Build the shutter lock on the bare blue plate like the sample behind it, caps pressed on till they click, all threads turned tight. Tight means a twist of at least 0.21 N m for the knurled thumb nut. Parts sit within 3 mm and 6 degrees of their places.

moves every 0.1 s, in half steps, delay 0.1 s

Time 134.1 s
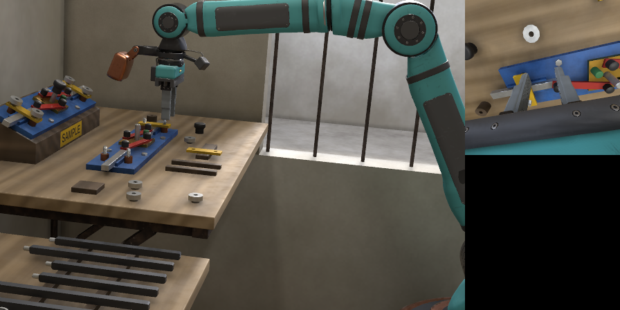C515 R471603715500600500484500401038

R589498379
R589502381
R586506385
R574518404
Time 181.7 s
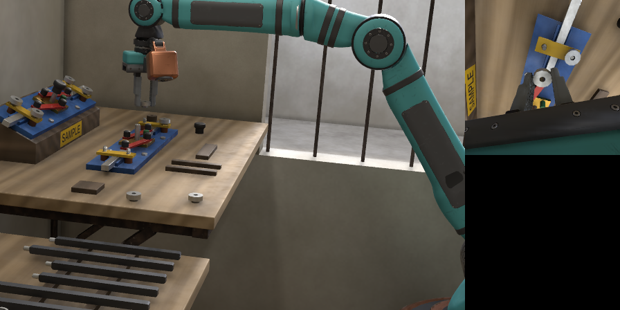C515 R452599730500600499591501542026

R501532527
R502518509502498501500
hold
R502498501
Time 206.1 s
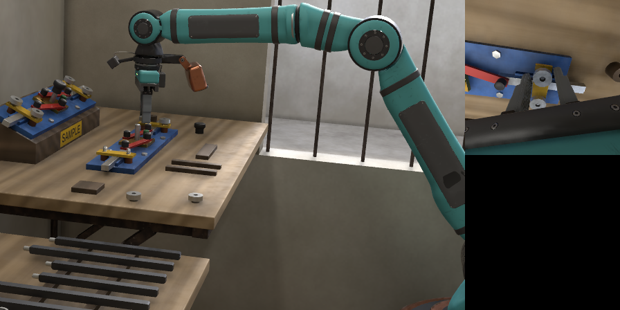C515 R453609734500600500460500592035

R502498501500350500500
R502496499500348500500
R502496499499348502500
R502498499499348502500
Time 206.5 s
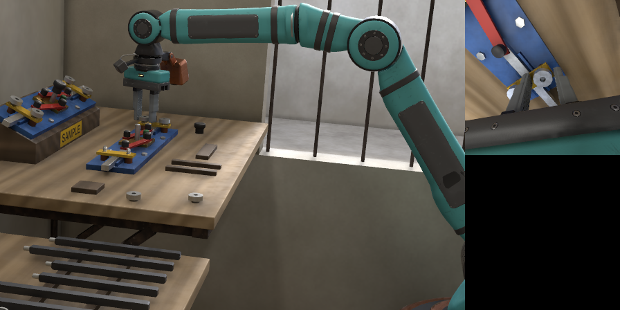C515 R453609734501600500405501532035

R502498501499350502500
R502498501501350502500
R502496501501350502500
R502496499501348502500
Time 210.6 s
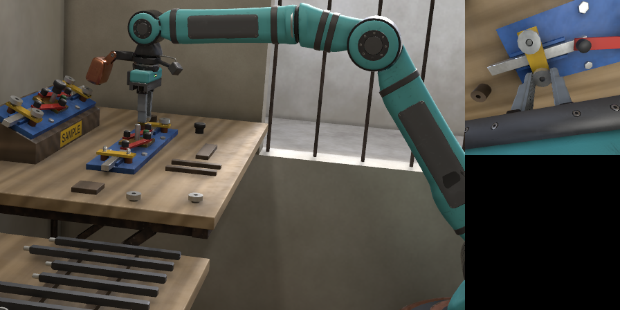C515 R452609734500600500458500409025

R504496499500646500500
R504496499500646500500
R504496499498644499500
R505496497498644499500
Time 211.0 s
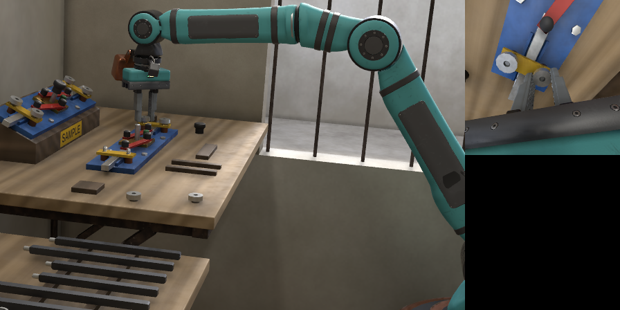C515 R452609734500600500405500467025

R505496497498644499500
R504496499500622500500
R502496499500582500500
hold
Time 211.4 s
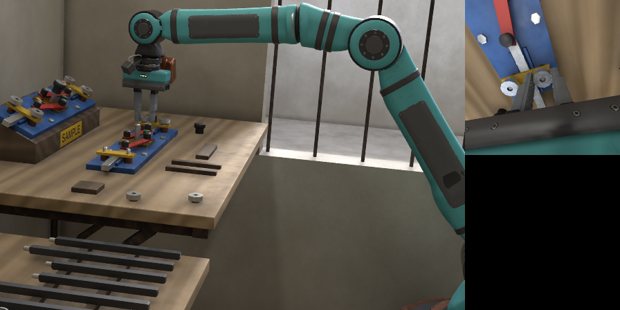C515 R452609734499600500408499539027

hold
hold
hold
R504496499500534500500
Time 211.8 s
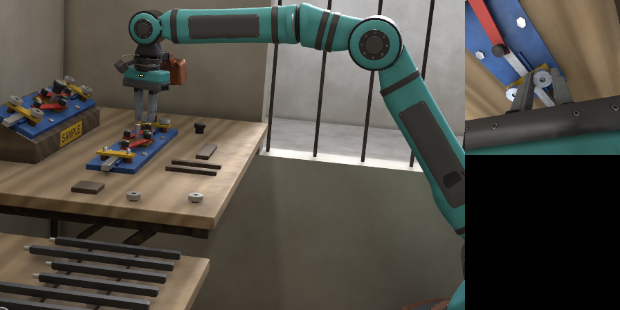C515 R452609734499600500412499548027

R504496499498562499500
R504496499498564499500
hold
hold
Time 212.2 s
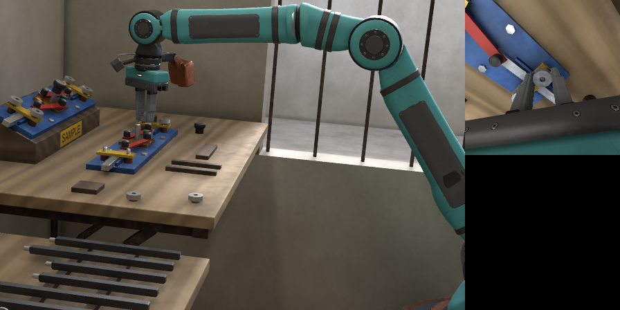C515 R452609734499600500430500571026

hold
hold
hold
R502498499501500498510
hold
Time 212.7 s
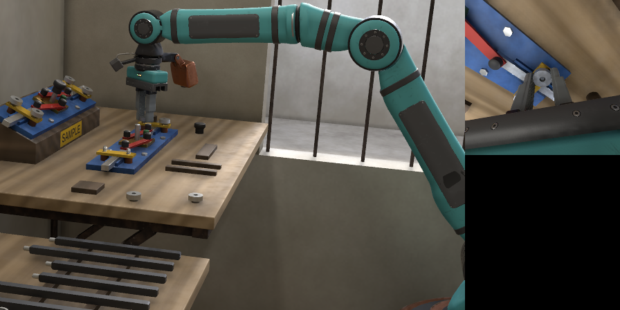C515 R452609734499600500431500573026

hold
R502498501500498500500
R502482501
R502452501
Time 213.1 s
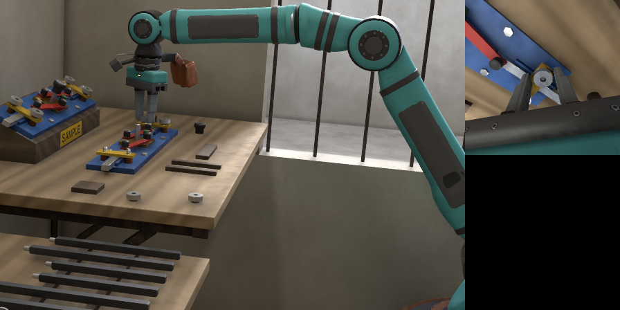C515 R452609734500600500431500572036

R503434482500496500500
R506432448500488500500
R509450409500472500500
R509470378500450500500
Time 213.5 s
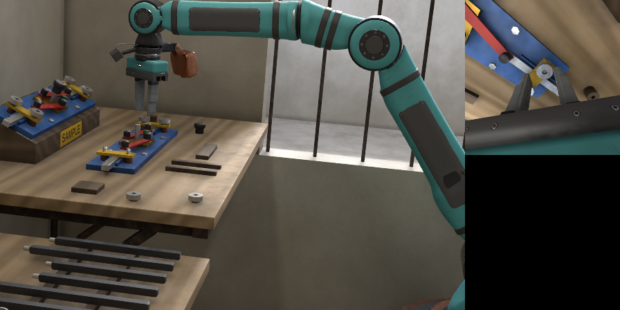C515 R453601730500600500429500570036

R512484360500430500506
R511494354500416500500
R512498352499410502500
R512496352499408502500
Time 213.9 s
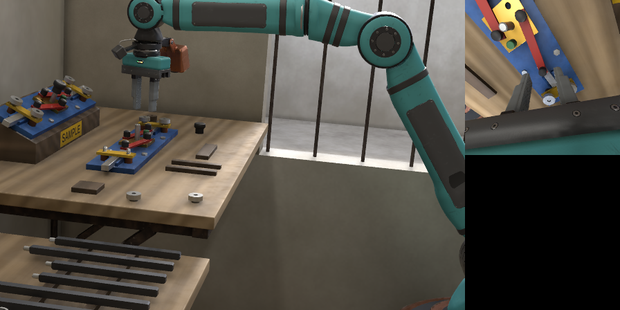C515 R454598708501600500408500539036

R512496352499408502500
R512498352500408500500
R511498354500408500500
R513496354498408499500
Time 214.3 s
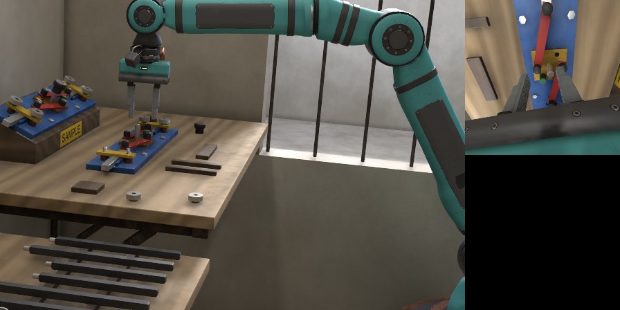C515 R456598685500600501401500489042

R513496354498410499500
R513496354498410499500
R511498354500410500500
R511498354499408502500
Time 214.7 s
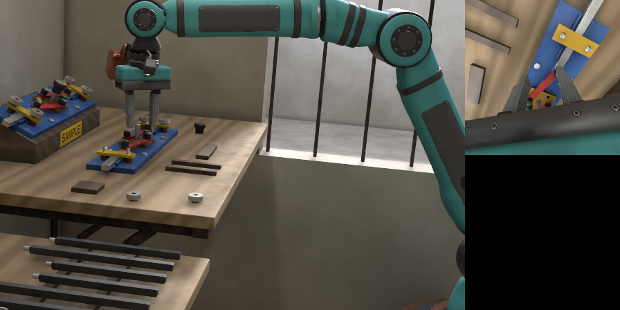C515 R457598661500600501419501442042

R511498354498408501500
R513496354498408501500
R513496354498408499500
R512496352498408499500
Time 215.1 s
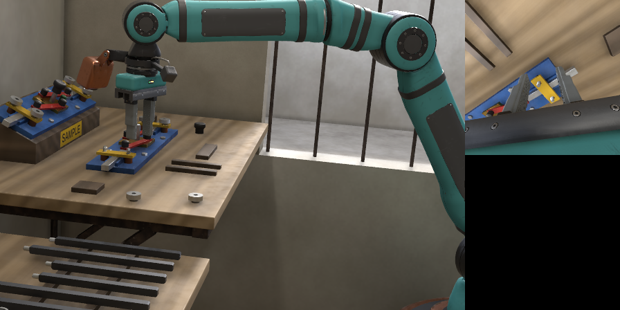C515 R459598638500600500458500409042

R511498354498408499500
R511500354498410499500
R512512360500418500500
R511532370500430500500
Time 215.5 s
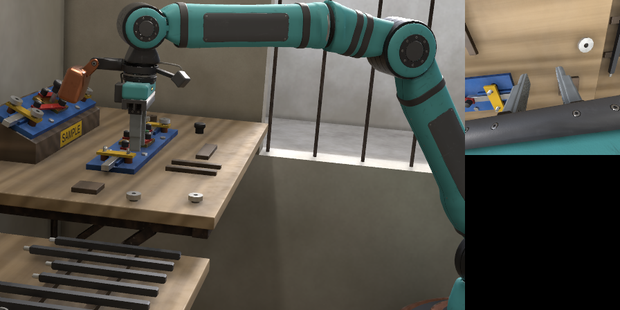C515 R461598614500600500508500400042

R510552397498450499500
R507560436498470501500
R504552470
R503532490
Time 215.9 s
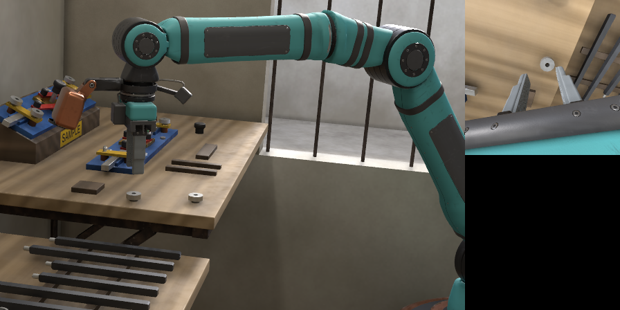C515 R462607598500600501535500406042

hold
R502502501
hold
hold
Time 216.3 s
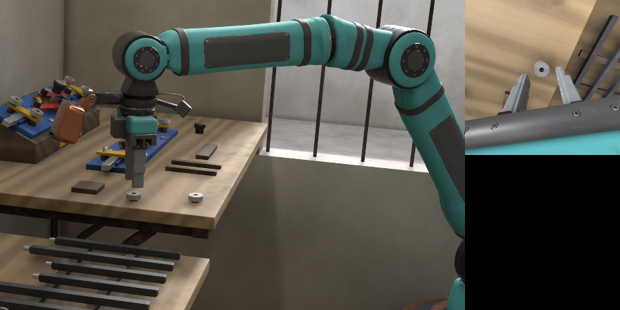C515 R462610597500600500536500407042

R503508503
R503520503
R503532503
R501534502
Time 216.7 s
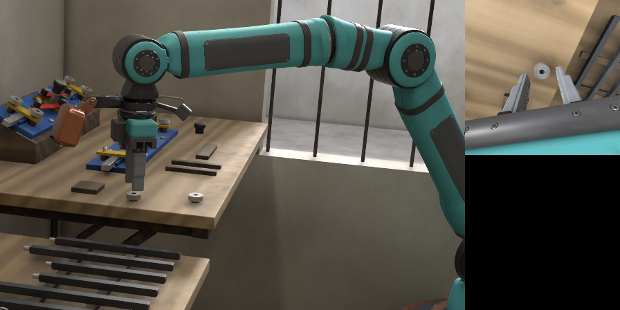C515 R462613598500600500536500407042

R501528502
R502518501
R502508501
R502502501500500500460
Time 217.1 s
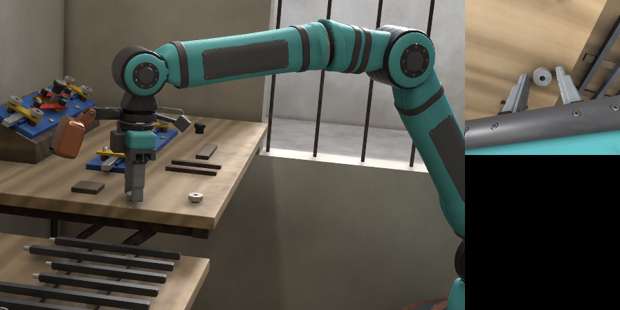C515 R462617598500600500536500407042

R502500501500500500460
R502498501500500500464
hold
R502490501
R501456502
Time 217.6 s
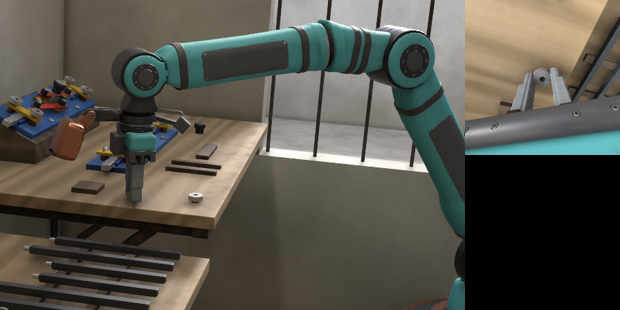C515 R462617598500600500536500407025

R500418506500498500500
R492396529500478500500
R483402555500456500500
R470432585500428500500
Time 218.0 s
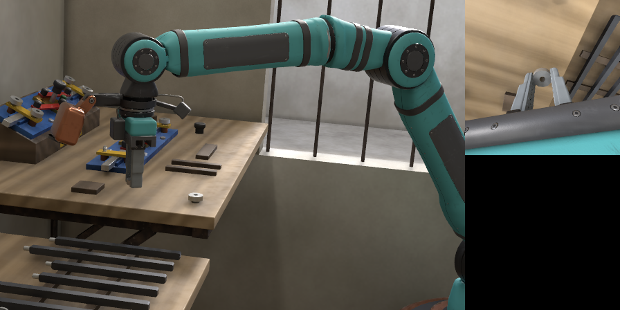C515 R461606599500600500540500408025

R463462606500410500500
R459482617500398500500
R456492621500394500500
R456494621500394500500
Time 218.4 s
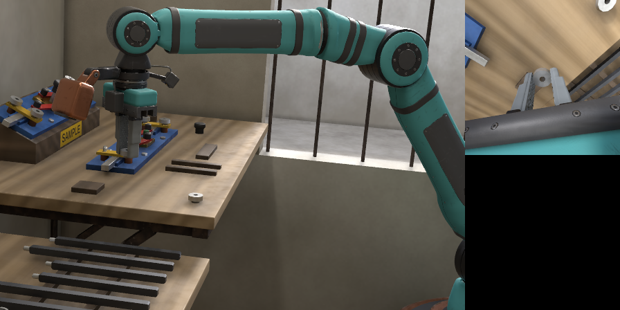C515 R455600615500600500578500438025

R456496623500394500500
R456498623502394501500
R456498623502394501500
R456498621502398501500
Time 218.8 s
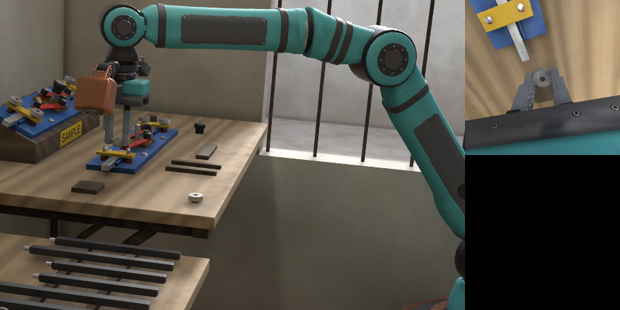C515 R447600635500600500600500492025

R458500615500404500500
R468512593500430500500
R478524566500456500500
R490524537
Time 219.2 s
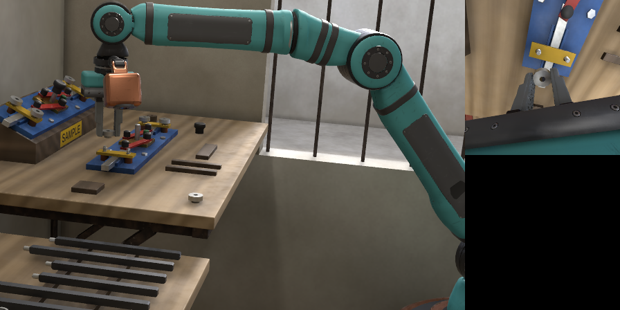C515 R441601652500600499592500540025

hold
R500502506
hold
hold
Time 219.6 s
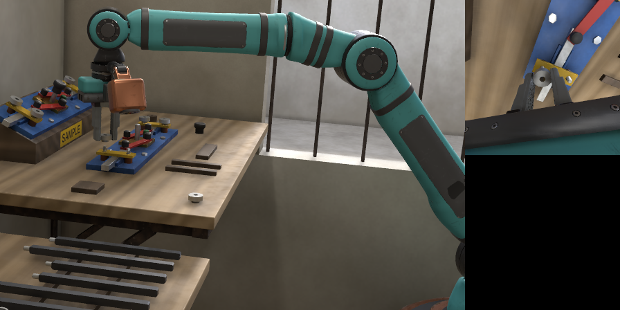C515 R439604655500600500589500545025

hold
R502502501
R504506501
R504512501
R504514501
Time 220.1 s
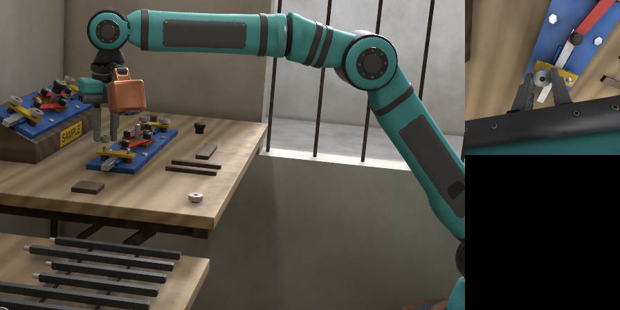C515 R439605655500600500590500545025

R504516501
R502516501
R502512501
hold
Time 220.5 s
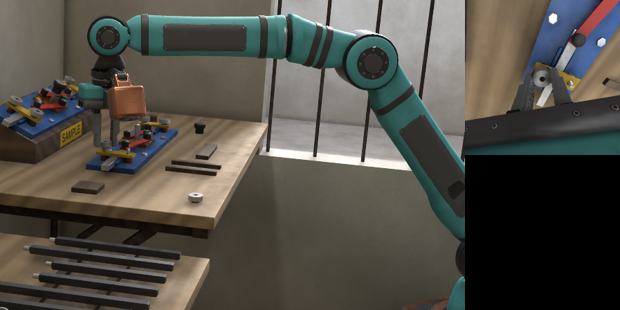C515 R440608655500600500590500545025

hold
hold
R501500502500544500500
R501500502500588500500
R501500502500626500500
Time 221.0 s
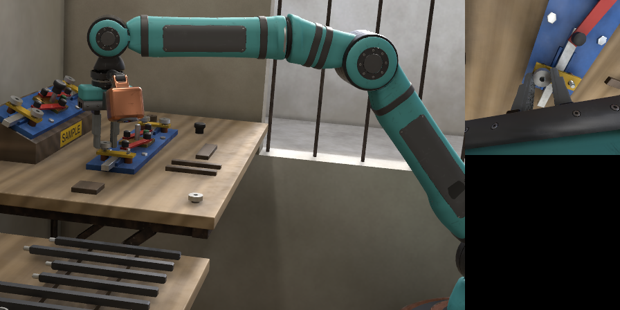C515 R440608655500600500596500529025

R501500502500640500500
R501500502500644500500
R503500503500646500500
R503500503500646500500
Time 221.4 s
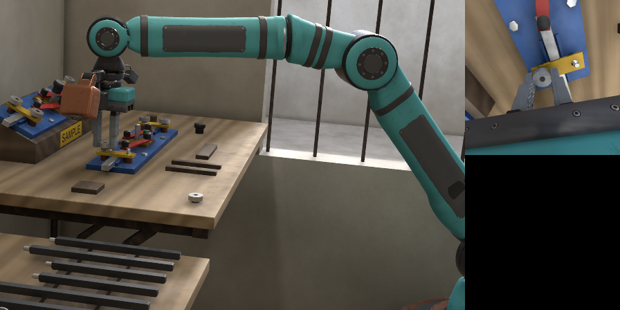C515 R439608655500600500589500454025

R503500503500646500500
R504500501500644500500
R504500501500644500500
R504500501500646500500
